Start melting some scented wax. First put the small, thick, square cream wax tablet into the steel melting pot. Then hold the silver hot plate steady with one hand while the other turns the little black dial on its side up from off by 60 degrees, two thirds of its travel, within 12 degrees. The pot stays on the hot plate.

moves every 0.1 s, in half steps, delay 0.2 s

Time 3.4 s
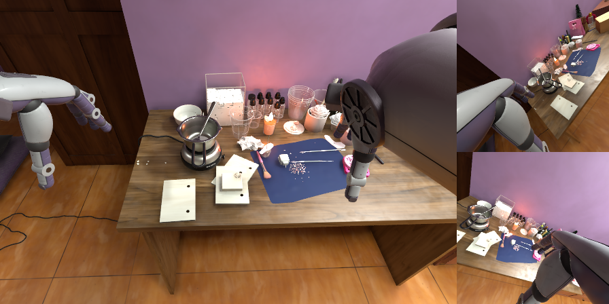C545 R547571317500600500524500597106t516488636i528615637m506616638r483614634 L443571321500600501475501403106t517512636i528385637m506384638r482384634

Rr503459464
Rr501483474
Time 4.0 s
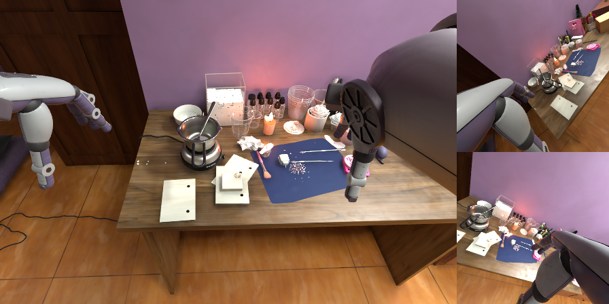C545 R547571317500600500524500597106t516488636i528615637m505616638r489532591 L443571321500600501475501403106t517512636i528385637m506384638r482384634

R472526539501492504500t500512501i499488500m500488500
R459536554501486506500t500511500i499490499m500489500
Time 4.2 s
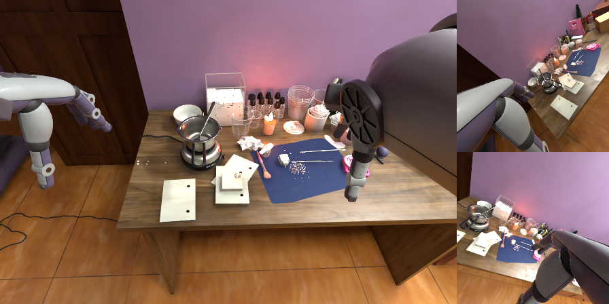C545 R546572318500600501523499597104t517491636i528611638m506613638r489531588 L443571321500600501475501403106t517512636i528385637m506384638r482384634

R450544569499484506500t500506501i500499500m500498500r500499499
R447548574499484506500t500519500i499493501m500491499r500499496
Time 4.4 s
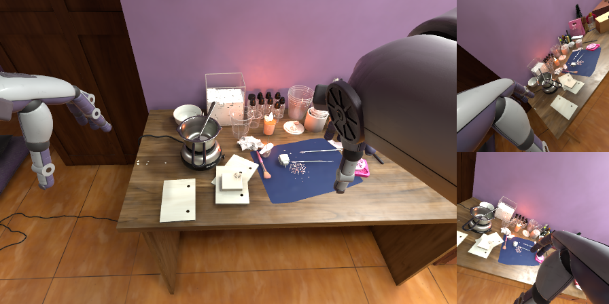C545 R544574321498600501521500598091t517498637i527604638m506605638r489531588 L443571321500600501475501403106t517512636i528385637m505384638r482384634

R445550574502484508500t500502500i500498500m500499500r500499500
R445548574504482507500t500511500i499492500m500493500r500500498
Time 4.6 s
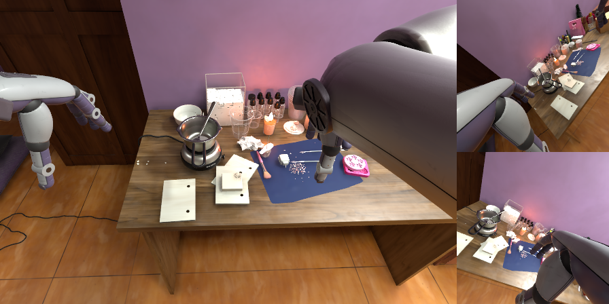C545 R537580331496600500513501599081t517504637i527601638m506602638r489531588 L443571321500600501475501403106t517512636i528385637m506384638r482384634

R445548574502482508500t500492499i500501499m500501500r500501502
R444550576502482508500m500501500
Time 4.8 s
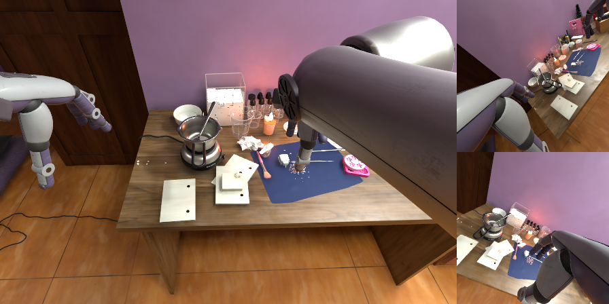C545 R532584337493600500508501600069t517512638i527597639m505597637r489530586 L443571321500600501475501403106t517512636i528385637m505384638r482384634

R447548574502484508500
R447550574502484508500r500500501
